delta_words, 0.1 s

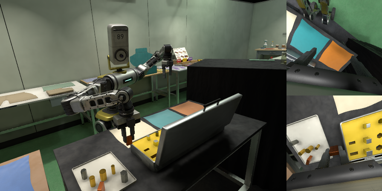R -91 419 669, -1 100 0, 84 0 54, 27. L 180 275 1342, 0 100 0, 53 0 85, 110. Base. Camera 557, -2 31 95, 100 6 0

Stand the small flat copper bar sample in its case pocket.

R right 42 up 1 away 13 ccw 2 close 6 L right 0 B500500500
